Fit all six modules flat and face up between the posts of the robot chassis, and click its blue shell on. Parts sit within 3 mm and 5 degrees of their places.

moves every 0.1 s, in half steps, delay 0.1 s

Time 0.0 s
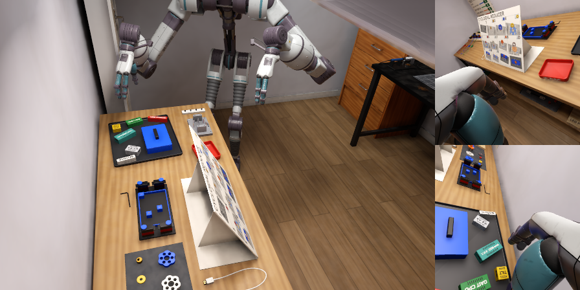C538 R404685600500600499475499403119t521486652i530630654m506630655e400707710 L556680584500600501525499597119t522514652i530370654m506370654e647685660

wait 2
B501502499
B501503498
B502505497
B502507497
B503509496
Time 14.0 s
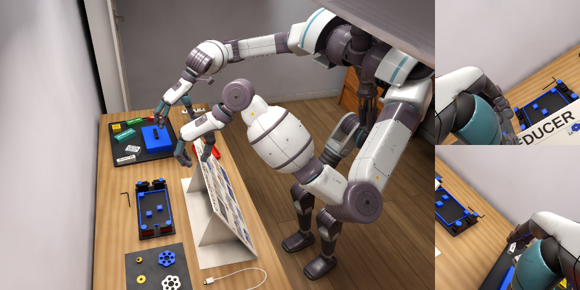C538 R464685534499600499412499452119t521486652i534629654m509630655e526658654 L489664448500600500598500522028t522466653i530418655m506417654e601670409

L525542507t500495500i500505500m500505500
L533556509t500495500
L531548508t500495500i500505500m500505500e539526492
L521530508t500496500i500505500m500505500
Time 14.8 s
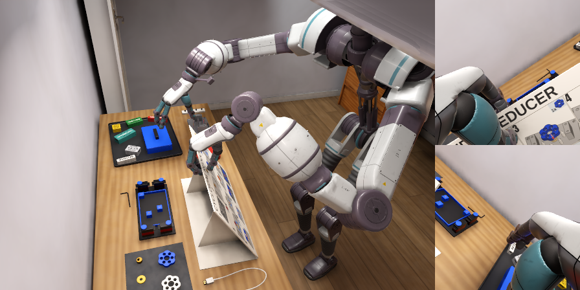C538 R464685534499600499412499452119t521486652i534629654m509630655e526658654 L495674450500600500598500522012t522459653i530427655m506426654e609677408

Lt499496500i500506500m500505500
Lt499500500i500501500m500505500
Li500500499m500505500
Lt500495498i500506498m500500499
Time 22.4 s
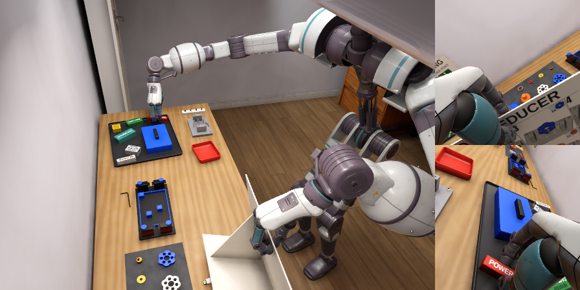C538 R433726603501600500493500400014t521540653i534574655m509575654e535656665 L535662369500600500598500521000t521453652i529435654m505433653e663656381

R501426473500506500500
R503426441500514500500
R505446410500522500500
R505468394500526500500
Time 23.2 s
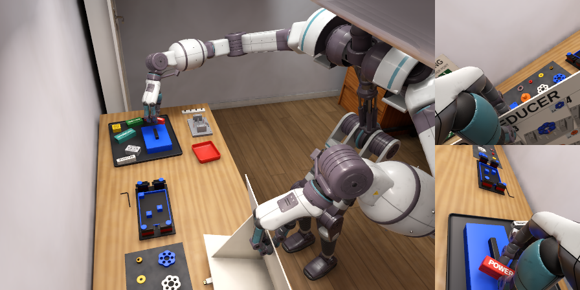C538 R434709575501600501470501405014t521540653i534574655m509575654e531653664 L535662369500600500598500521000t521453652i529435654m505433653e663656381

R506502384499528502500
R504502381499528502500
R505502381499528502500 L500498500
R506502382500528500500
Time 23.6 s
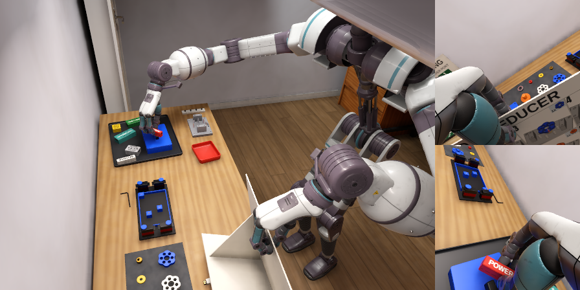C538 R435709552501600500452501412014t521540653i534574655m509575654e526658655 L535662369500600500598500521000t521453652i529435654m505433653e663656381

R504500383499528502500
R506502382499528502500
R506502382499528502500
R506502382499528502500
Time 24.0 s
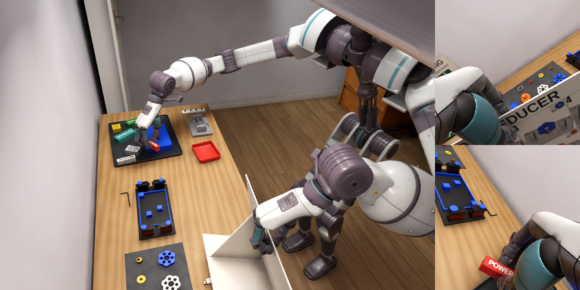C538 R436709525501600500434501425014t521540653i534574655m509575654e520666640 L535662369500600500598500521000t521453652i529435654m505433653e663656381

R504504381501530502500e473528400
R504502381501530502500
R504502381502528501500
R506504384502528501500
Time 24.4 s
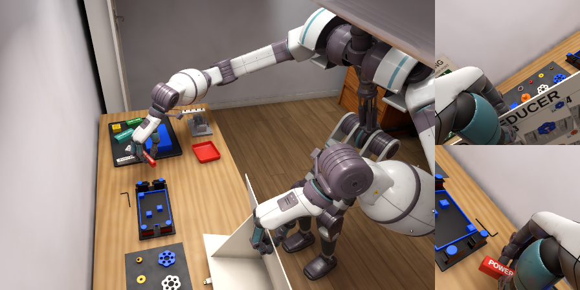C538 R437709504501600500422500438014t521540653i534574655m509575654e515672620 L535662369500600500598500521000t521453652i529435654m505433653e663656381

R506504382501528502500
R505502381501528502500
R504506381501528502500e494506374
R506510384501528502500e498500373
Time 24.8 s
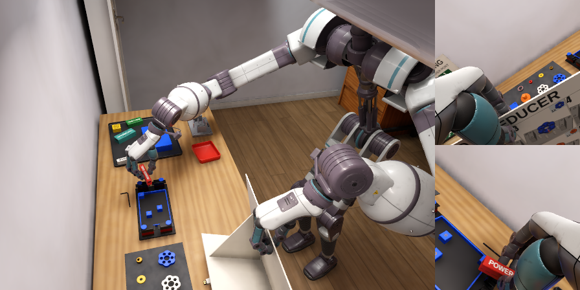C538 R438709477501600500410501456014t521540653i534574655m509575654e512676596 L535662369500600500598500521000t521453652i529435654m505433653e663656381

R506520390501528502500e506500377
R506528400502524501500e512500385
R504538431502518501500
R502540461501510502500
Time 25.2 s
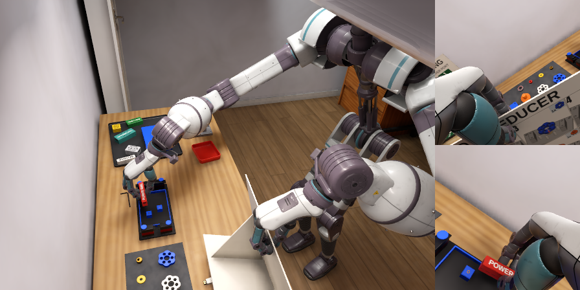C538 R439713456501600500404501473014t521540653i534574655m509575654e513676571 L535662369500600500598500521000t521453652i529435654m505433653e663656381

R501530488
R501512496
hold
hold
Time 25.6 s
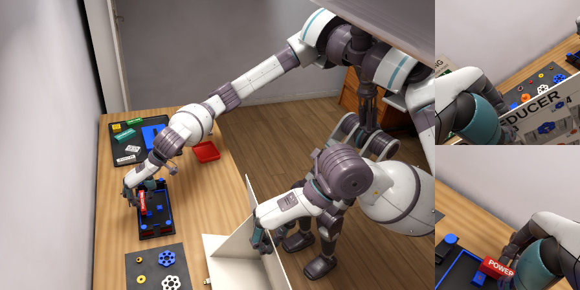C538 R439717453500600500403500476014t521540653i534574655m509575654e515677565 L535662369500600500598500521000t521453652i529435654m505433653e663656381

hold
R498504501496502501500
R495508503494502500500
R495516503494502500500
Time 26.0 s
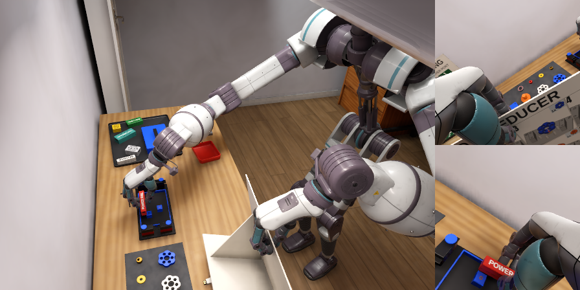C538 R439718453500600499403499477014t521540653i534574655m509575654e515677565 L535662369500600500598500521000t521453652i529435654m505433653e663656381

R498518501
R500520500
R502518501
R501514502
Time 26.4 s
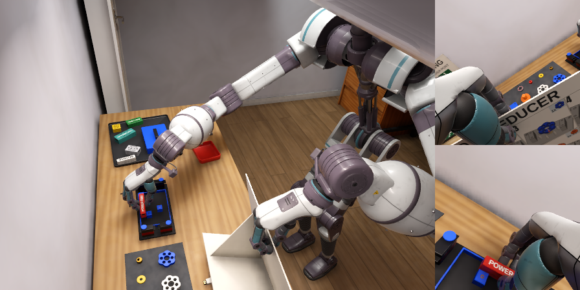C538 R439722453500600496403499477014t521540653i534574655m509575654e516679566 L535662369500600500598500521000t521453652i529435654m505433653e663656381

R501512504
R499504504
Rt502511497i499494498m499496499
R499504502
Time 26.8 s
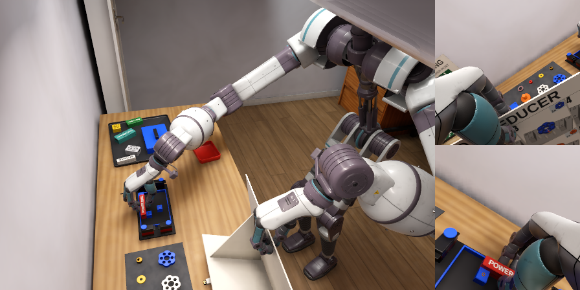C538 R439723453499600496403499477014t521540653i534574655m509574654e516680566 L535662369500600500598500521000t521453652i529435654m505433653e663656381

hold
hold
Rt501506499i500497499m500498500
Rt499500500i500499500m501500500
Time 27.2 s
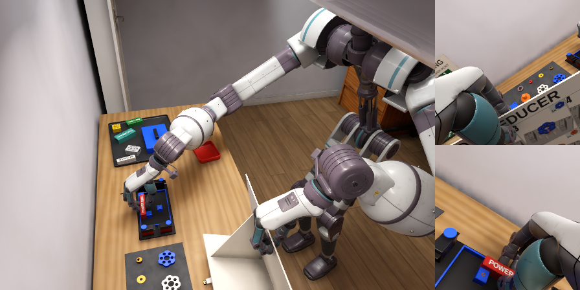C538 R439723453499600496403498477014t521540653i533574655m509574654e516680566 L535662369500600500598500521000t521453652i529435654m505433653e663656381

Rt500499500i500501500m500501500
hold
Rt500500499i500502500m500502501
Ri500502500m500503501
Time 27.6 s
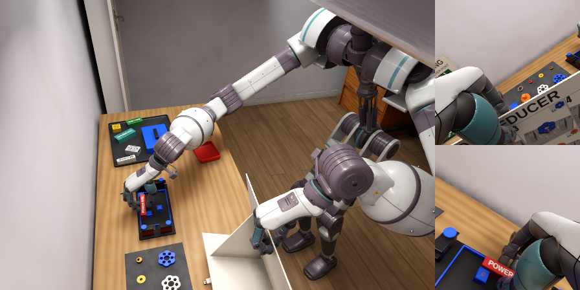C538 R439723453499600497403499477017t521538653i534575655m509574653e516680566 L535662369500600500598500521000t521453652i529435654m505433653e663656381

Rt500497500i500504500m500506501
Rt500496500m500507501
Rt500497500m500507501
Rt500499500i500503500m500502500
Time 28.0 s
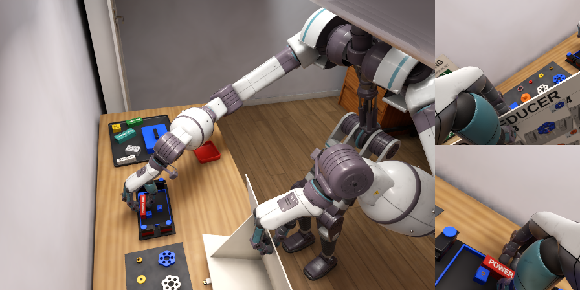C538 R439724453500600497403499477024t521535653i534579655m509580654e516680566 L535662369500600500598500521000t521453652i529435654m505433653e663656381

hold
R500496500
hold
hold
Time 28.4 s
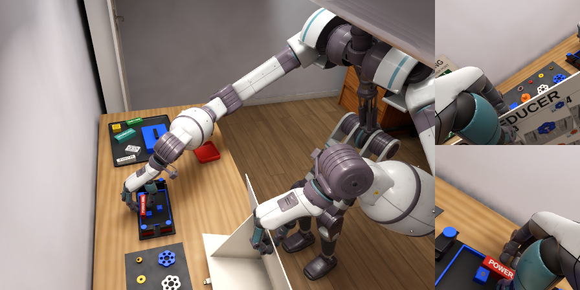C538 R439723453500600497403499477027t521534653i534581655m509581654e516680566 L535662369500600500598500521000t521453652i529435654m505433653e663656381

hold
R498500516
R496502530
R494504538
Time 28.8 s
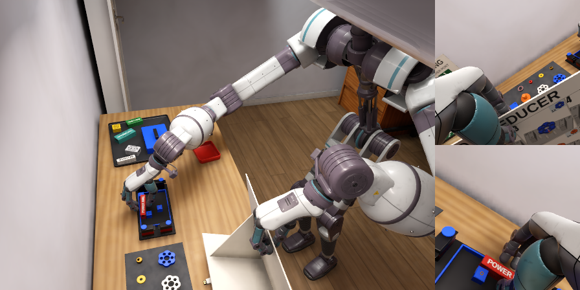C538 R438723455499600497403499477027t521534653i534581655m509581654e516680567 L535662369500600500598500521000t521453652i529435654m505433653e663656381

R494504531e495500528
R491502518
R490502506
R492502498
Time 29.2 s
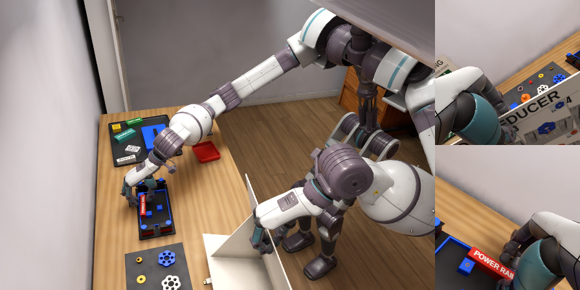C538 R437724460499600496403499477027t521534653i534581655m509581654e516681573 L535662369500600500598500521000t521453652i529435654m505433653e663656381

R494500498
Lt500490497i500506498m501503500
hold
R504496501
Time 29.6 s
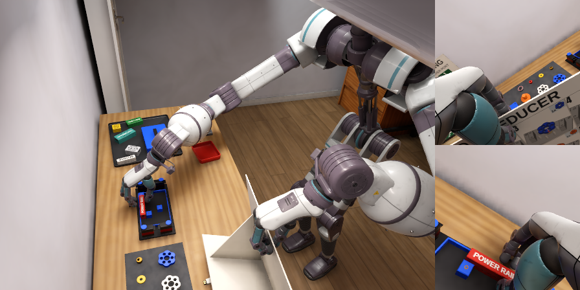C538 R436724460500600497403499477027t521534653i534581655m509581654e516680572 L535662369500600500598500521000t521453652i529434654m506433654e663656381

R506494502
R506494502
hold
hold
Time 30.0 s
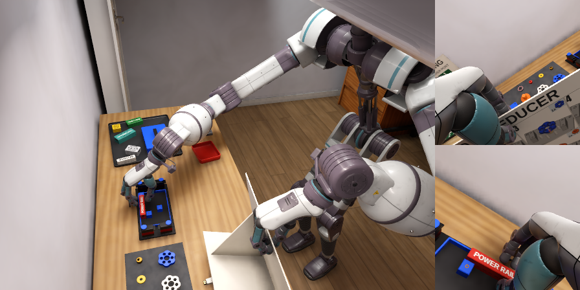C538 R437723460499600496403499477027t521534653i534581655m509581654e516680573 L535662369500600500598500521000t521453652i530434654m506433655e663656381

hold
R499476504502500501500t500496501i500504500m500504501
R497452512502504499500t500493501i500507500m500508501
R490438539502512499500t500490500i500510499m500511500
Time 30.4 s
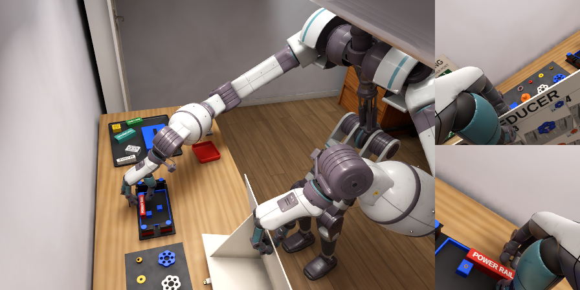C538 R437721461499600497403499477030t521533653i534583655m509583654e515680573 L535662369500600500598500521000t521453652i530434654m506433655e663656381

R484446570504518499500t500489500i500511500m500511500
R476460597504524499500t500489500i500511500m500510500e487488557
R474474607504528499500e490490561
R472488613502530499500e496496563
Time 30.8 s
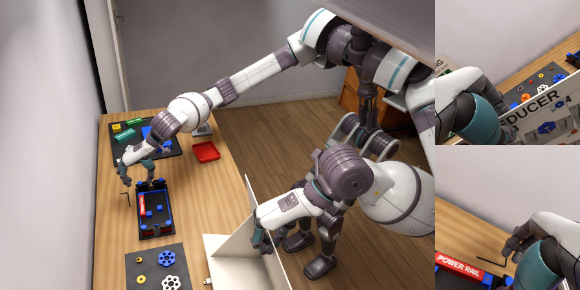C538 R433711475499600499400499491056t521520653i534596655m509596655e513677580 L535662369500600501598500521000t521453652i530434654m506433655e663656381

R475494611502530499500i500501500e500500562
R474496613501532498500e502500563
R474498613501532498500
R472500615502530501500
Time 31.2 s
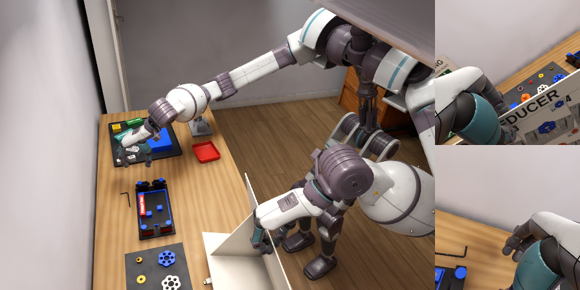C538 R428709495500600499400500510060t521518653i534598655m509598655e513677593 L535662369500600501598500521000t521453652i530434654m506433655e663656381

R472500613502530501500 Lt501490497m500504498
R474500615502530499500e506494555
R472498613502530499500e504490555
R472498613502530501500e505490553
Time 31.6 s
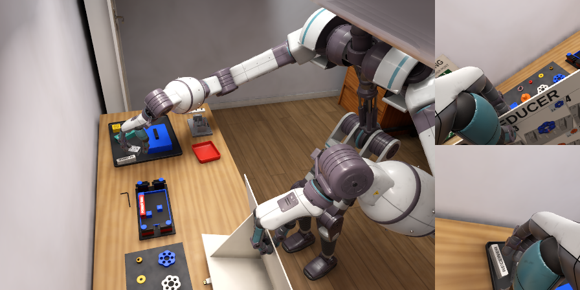C538 R422709521500600499406501533061t521517653i534598655m509598655e514677605 L535662369500600500598500521000t521453653i530434654m506433654e663656381

R474502613502530501500e508494548
R474498613502532501500e508490548
R472498613500532500500
R474502613500530500500
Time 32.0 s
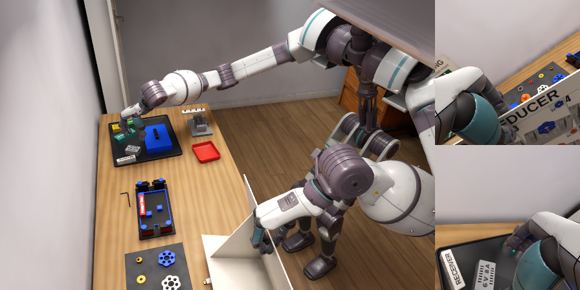C538 R417709541500600499414500550061t521517653i534598655m509598655e516675615 L535661369500600500598500521000t522453653i530434654m506433654e663656381

R472500615502530501500
R472498613502530501500
R472500613502530501500e503482534
R475508611502530501500e504484532
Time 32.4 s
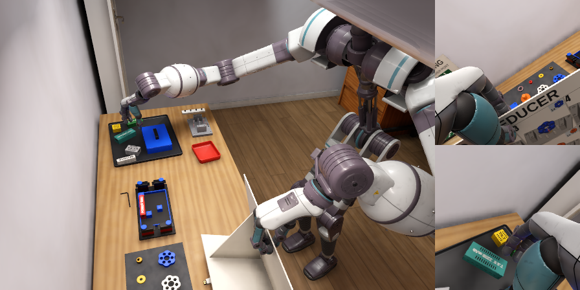C538 R411709564500600499426500568061t521517653i534598655m509598655e517674623 L535662369500600500598500521000t522453653i530434654m506433654e663656381

R475512611502530501500e503486528
R477528604500528500500e505496520
R478536591500524500500e505498514
R486544560502516501500
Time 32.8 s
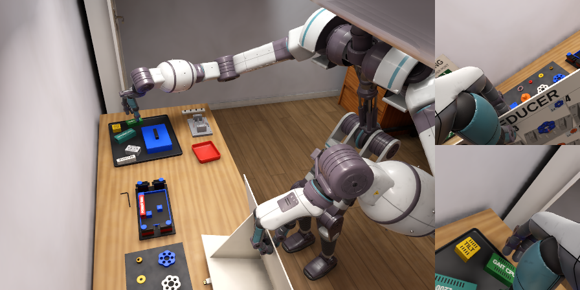C538 R405714588500600499444501583061t521517653i534598655m509598655e518671629 L535662369500600500598500521000t522453653i530434654m506433654e663656381

R492544529502508501500
R498530506
hold
hold
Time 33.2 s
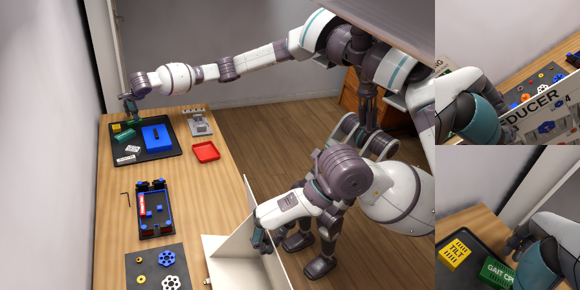C538 R404721594501600499448501586061t521517653i534598655m509598655e519673629 L535662369500600500598500521000t522453653i530434654m506433654e663656381

hold
hold
R499510504t500504500i500496500m500496500
R499520504t500508500i500493500m500493500
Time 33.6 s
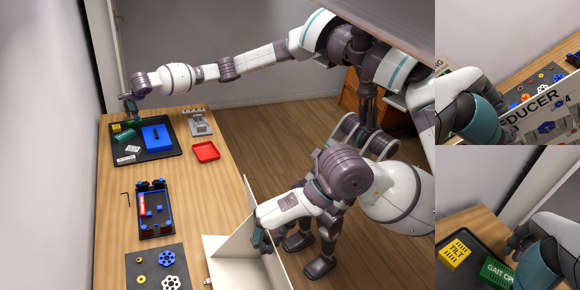C538 R404721594500600500448500585061t521517653i534598655m509598655e519673629 L535662369500600500598500521000t522453653i530434654m506433654e663656381

R501526504t500511500i500490500m500490500
R499522502t500512500i500489500m500489500
R499514502t500511500i500489500m500493500
Rt500502499i500498499m500498499
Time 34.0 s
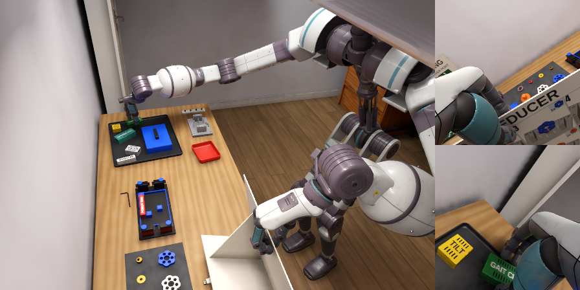C538 R404725595500600500448500585037t521529654i534587655m509587655e520674629 L535662369500600500598500521000t522453653i530434654m506433654e663656381

Rt501505498i499498499m500497498
Rt501510497i499497499m500495498
Ri499496499
Ri500495499m500495499
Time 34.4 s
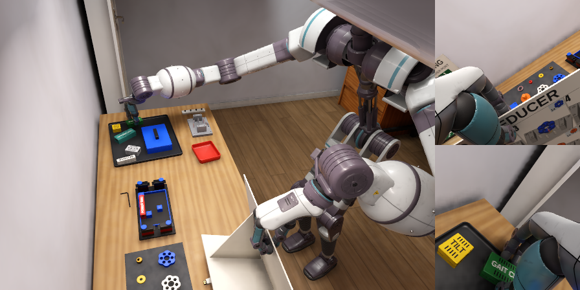C538 R404726595500600500448500585035t521531653i533586654m509586654e520674629 L535662369500600500598500521000t522453653i530434654m506433654e663656381

Rt501509498i500494499m500494499
R500484500
R500458500
R506434485500496500500
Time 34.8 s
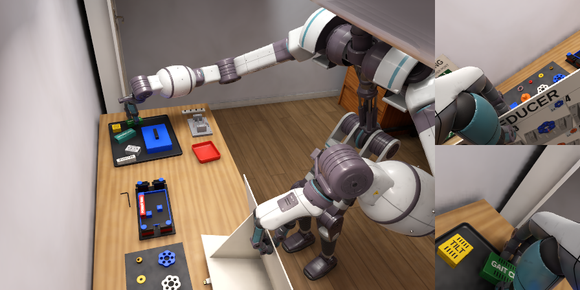C538 R404724595500600500448500585034t522531653i534585654m509585654e520674629 L535662369500600500598500521000t522453653i530434654m506433654e663656381

R518428457500488500500e491482510
R528440425500480500500e495490503
R535460406500474500500e497500495
R539478392501470498500e500508485
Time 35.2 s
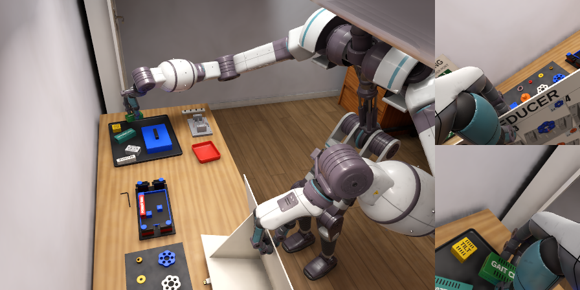C538 R407712587499600500442500581034t522530653i534585654m509585654e519671631 L535662369500600500598500521000t522453653i530434654m506433654e663656381

R541492391499468498500e499514481 L500500500
R542498389499468498500e498516477
R541500391498470499500e498514475
R541500391498470499500
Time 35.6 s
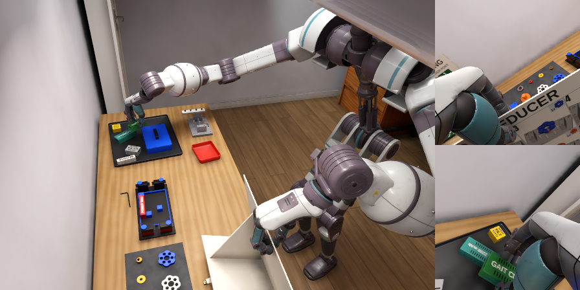C538 R416709563500600500424500565034t522530653i534585654m509585654e519673627 L535662369500600500598500521000t522453653i530434654m506433654e663656381

R541498391498468499500 Lt502490497m500504497
R543500391501468498500
R542500389501468498500e493512463
R541500391498468499500e492508461
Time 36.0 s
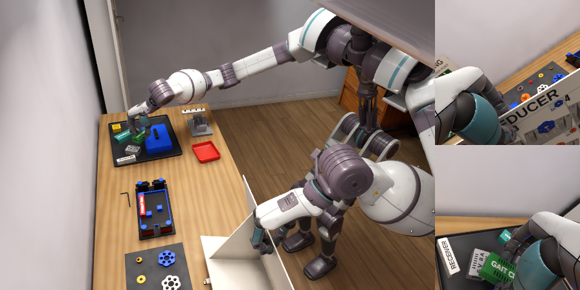C538 R425709541500600501412500547034t522530653i534585654m509585654e518677620 L535662369500600500598500521000t522453653i530434654m506434653e663656381

R541502391498468499500e494510459
R543500393498470499500e495510455
R543502391498470499500e494510451
R541498391498470499500e492508450
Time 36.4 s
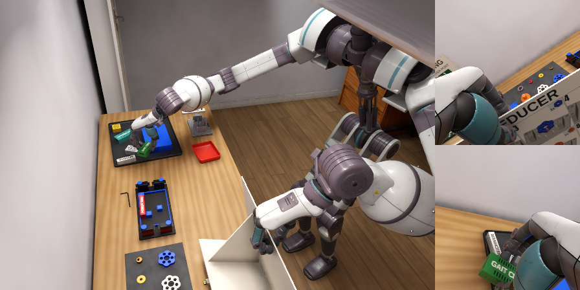C538 R433709519500600500404500527034t522530653i534585654m509585654e517679612 L535662369500600500598500521000t522453653i530434654m506434653e663656381

R542500389498468499500e493508447
R541502391498468499500e494506445
R541500393498468499500e496504443
R541504391498468499500e497504441
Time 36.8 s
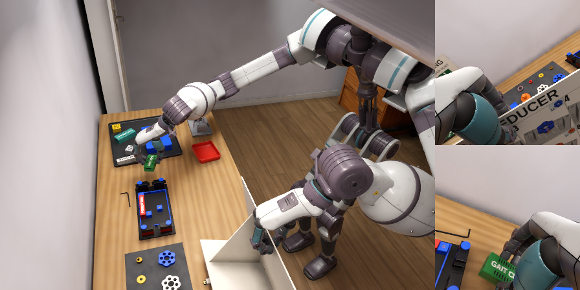C538 R441709496500600500400500505034t522530653i534585654m509585654e515680601 L535662369500600500598500521000t522453653i530434655m506434653e663656381

R543508391498470499500e497504439
R540516395498470499500
R536522402498472499500
R531534423498478499500
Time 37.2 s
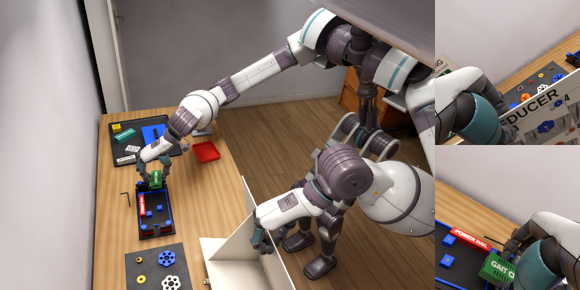C538 R450711475500600500401500484034t522530653i534585654m509585654e515681589 L535662369500600500598500521000t522453653i530434654m506434653e663656381

R521540454498486499500
R509534482
R503520497t500510498
hold
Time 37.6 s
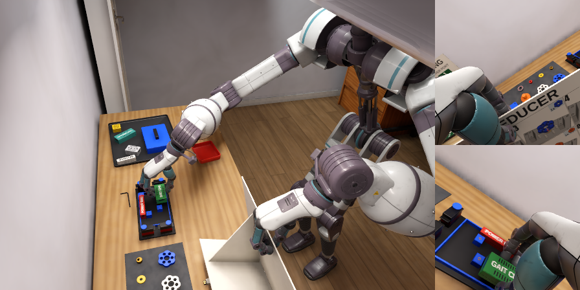C538 R453718466501600500403501475034t522530653i534585654m509585654e517683582 L535662369500600500598500521000t522453653i530434654m506434653e663656381

hold
hold
R498500499501500504500
R498502499502500507500
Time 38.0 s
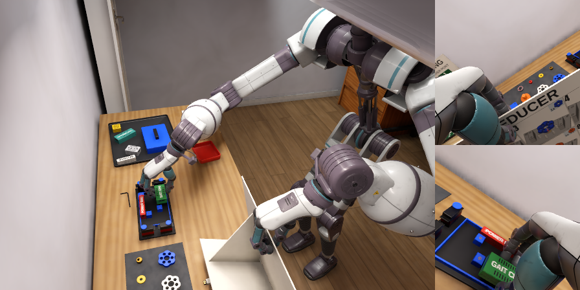C538 R454718466501600500403500475034t521530653i534585654m509585654e517684582 L535662369500600500598500521000t522453653i530434655m506434653e663656381

R500508500
R500514500
R500520500e501502502
R500520500
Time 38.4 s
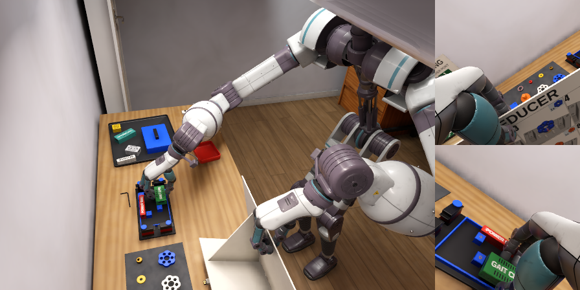C538 R453720466498600501403498475034t521530653i534585654m509585654e518684582 L535662369500600500598500521000t522453653i530434654m506434653e663656381

R502514501
R506510502
hold
hold
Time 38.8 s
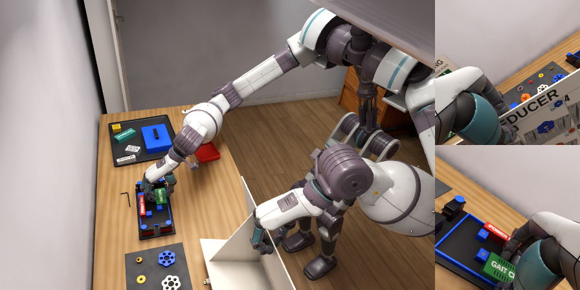C538 R454723466498600501403498475034t521530653i534585654m509585654e518685582 L535662369500600500598500521000t522453653i530434655m506434653e663656381

hold
R500502500t500507499i500497499m500496499
Rt500502500i500499500m500499500
Rt500499500i500501500m500501500
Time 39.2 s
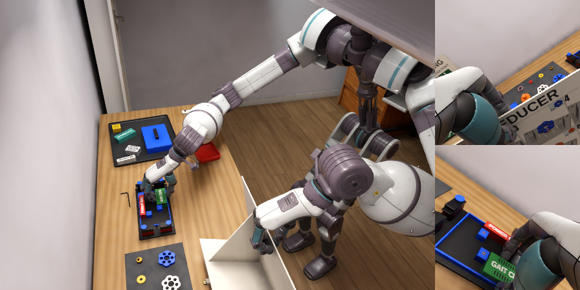C538 R454723466498600501403498475034t521530653i534585654m509585654e518685582 L535662369500600500598500521000t522453653i530434655m506434653e663656381

hold
Rt500499500i500501500m500501500 Lt501490497m500503499
Ri500501500m500501500
Rt500497500i500503500m500503500
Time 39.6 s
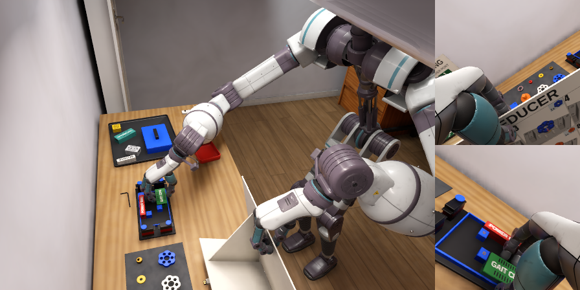C538 R454723466498600501403498475037t521529653i534586654m509586655e518685582 L535662369500600500598500521000t522453653i530434655m506434653e663656381

Rt500496500i500504500m500504500
hold
Rt500499500i500502500m500503500
R499486502t500498500i500502500m500503500
